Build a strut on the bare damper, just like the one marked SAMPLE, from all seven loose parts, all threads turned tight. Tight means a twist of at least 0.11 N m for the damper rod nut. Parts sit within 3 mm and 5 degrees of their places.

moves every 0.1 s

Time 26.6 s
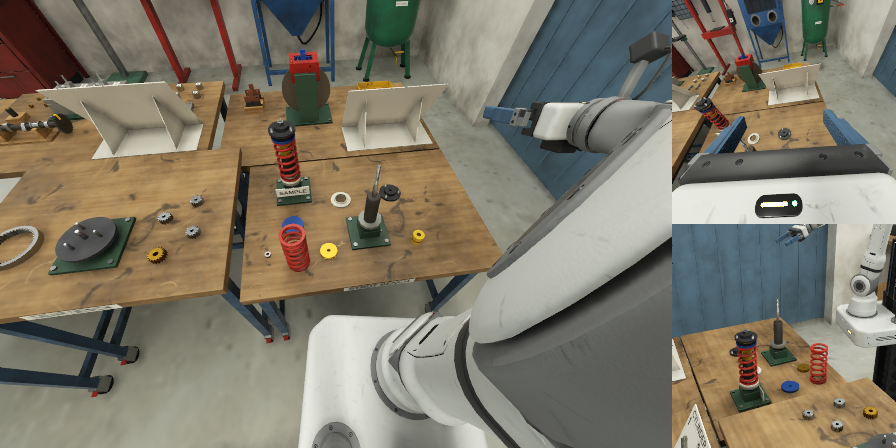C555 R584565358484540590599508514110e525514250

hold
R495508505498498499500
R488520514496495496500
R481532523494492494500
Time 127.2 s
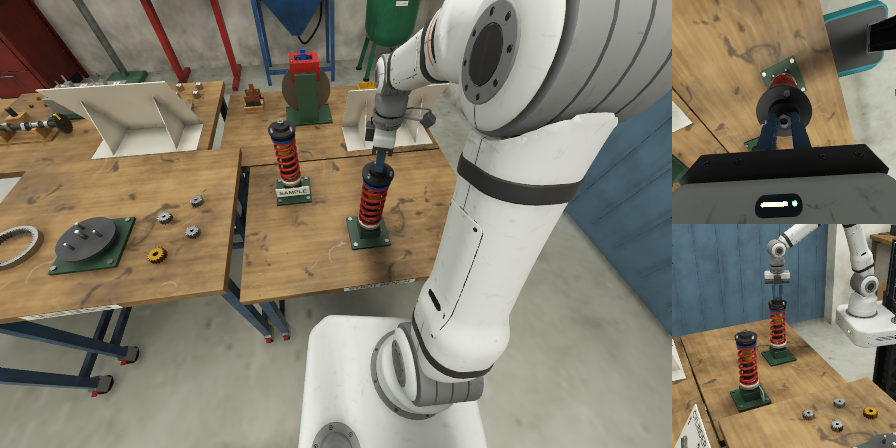C555 R530617377500600500471500404018e538517294

R501500499500559500500
R501500499500559500500
R501500498500559500500
R500500498500559500500
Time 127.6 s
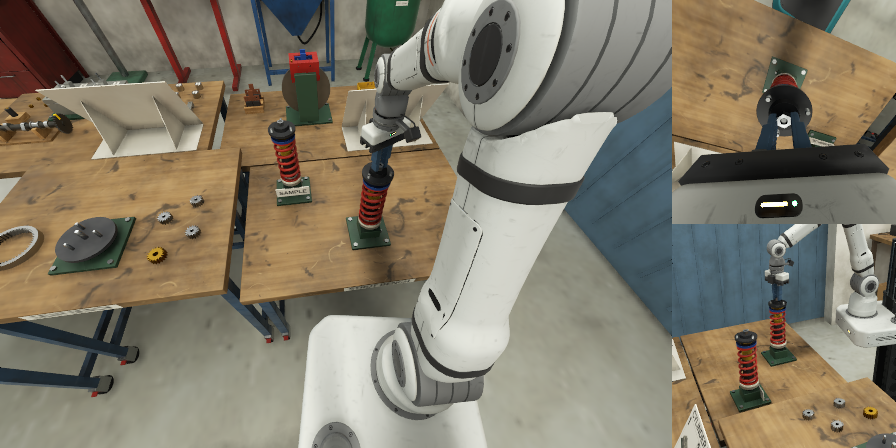C555 R530617377500600500411500455018e538517294

R500500498500559500500
R500500498500559500500
R500500498500559500500
R500500498500559500500
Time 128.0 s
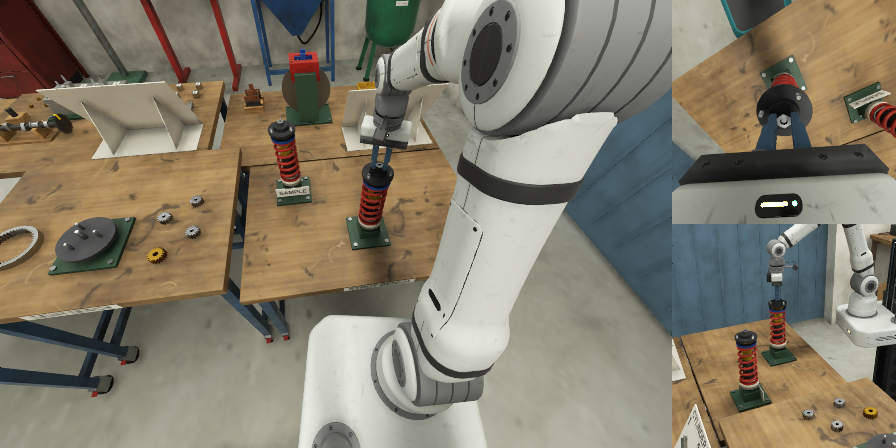C555 R530617377500600500406500533018e538517294

R500500498500559500500
R499500498500559500500
R499500498500559500500
R499500498500559500500
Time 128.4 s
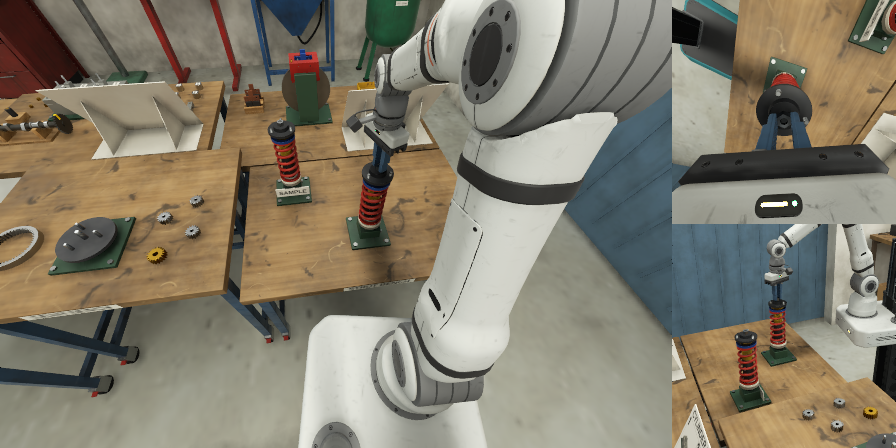C555 R530617377500600500459500591018e538517294

R499500498500559500500
R499500499500559500500
R499500499500559500500
R499500499500559500500
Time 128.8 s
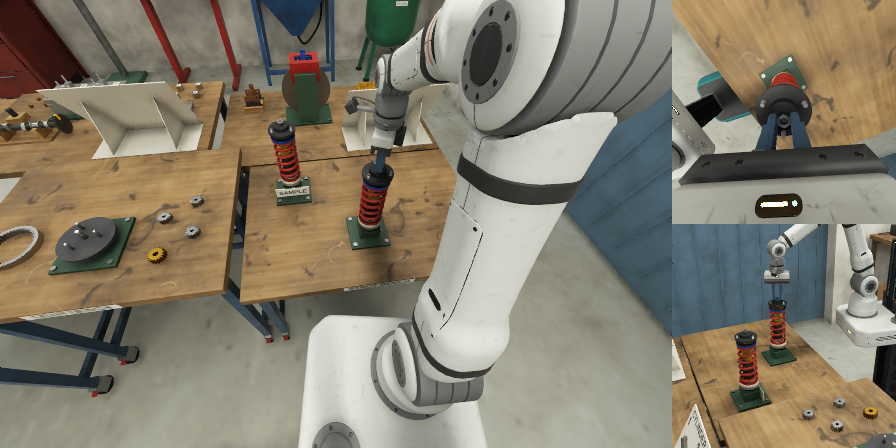C555 R531617377500600500537500593018e538517295

R499500499500559500500
R499500499500559500500
R499500499500547500500
R499500499500526500500
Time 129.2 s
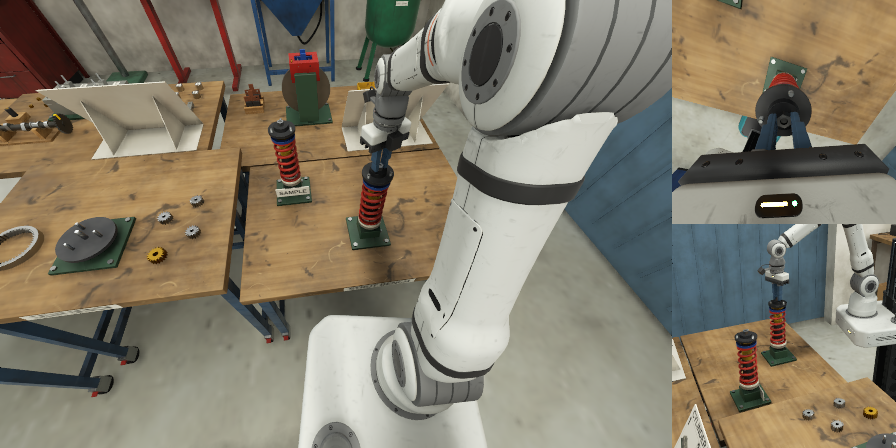C555 R530617377500600500588500547019e538517294

hold
hold
hold
R499500500500501500515
hold
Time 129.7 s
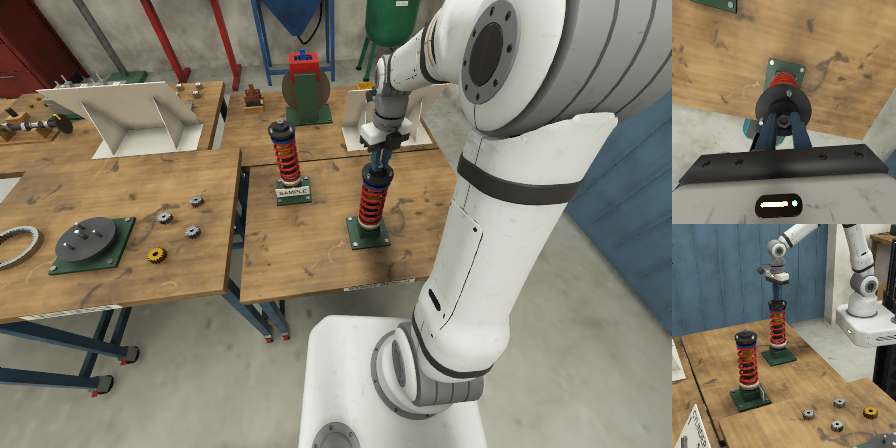C555 R530617377500600500590500544021e538517294

hold
R500500500500500500500
hold
hold
R500492499500500500536
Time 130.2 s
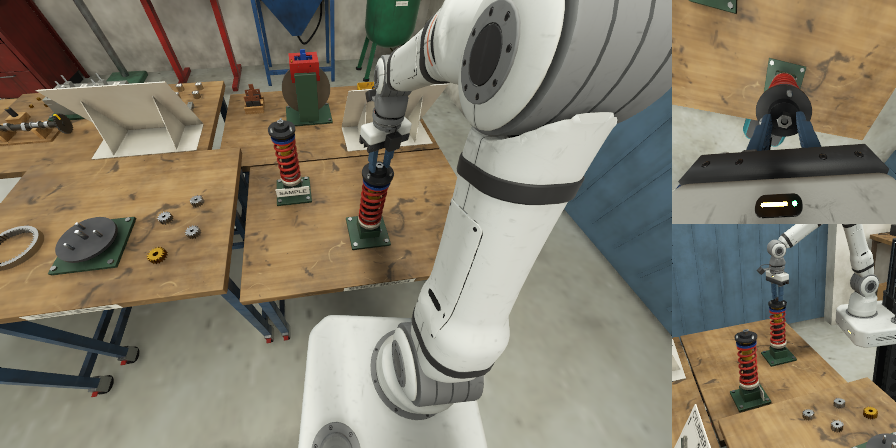C555 R530617377500600500590500544034e538517295

R500478499
R501464497
R501455493
R502457483
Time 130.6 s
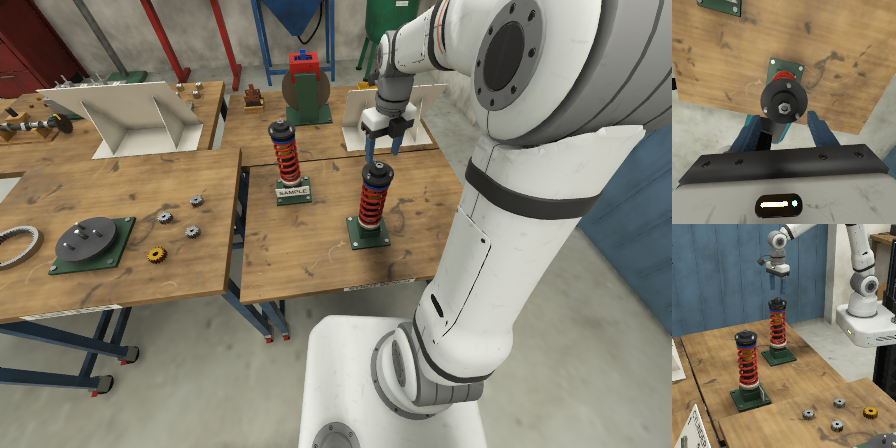C555 R531605376500600500590500544070e538515289

R502465470
R503477462
R503488463
R503496473
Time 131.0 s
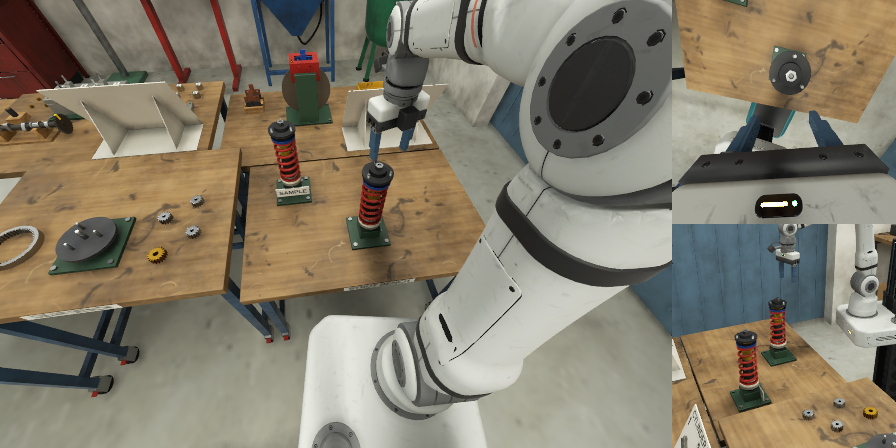C555 R532595363500600500590500544070e539512274

hold
hold
R500500501
hold
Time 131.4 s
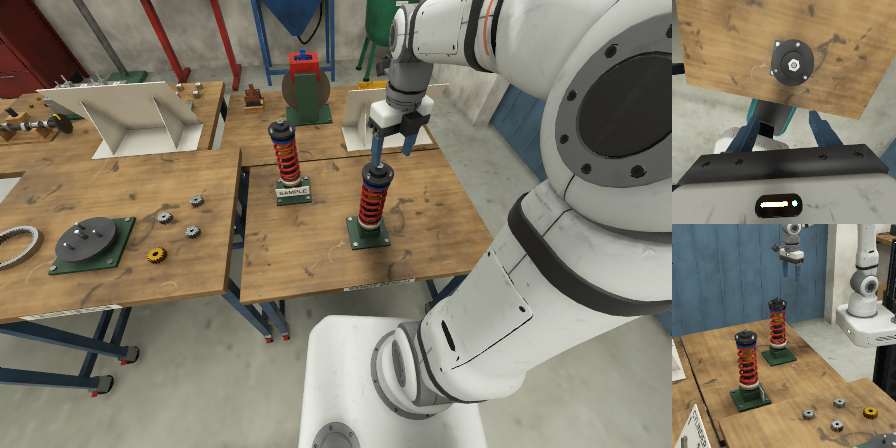C555 R532595360500600500590500544070e540512270

hold
hold
hold
hold
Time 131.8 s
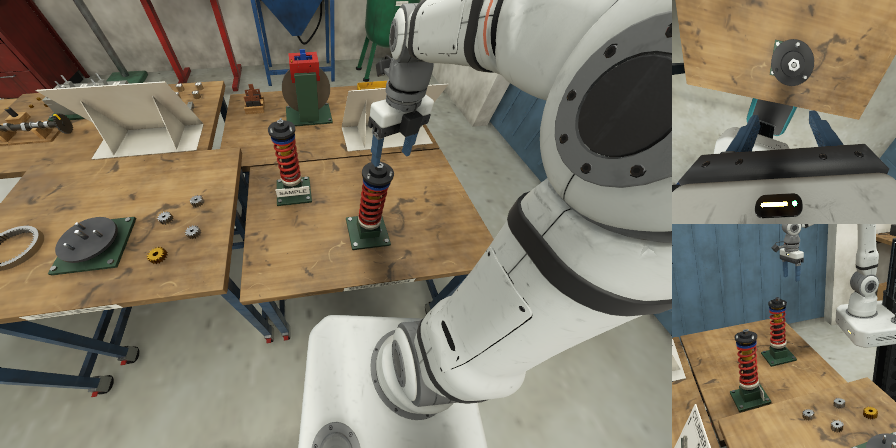C555 R532594360500600500590500544070e540512270

hold
hold
hold
hold
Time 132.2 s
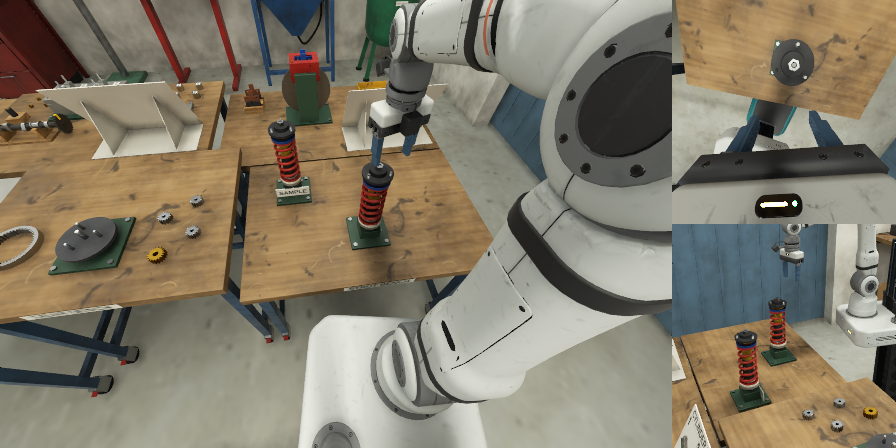C555 R532594360500600500590500544070e540512271

done
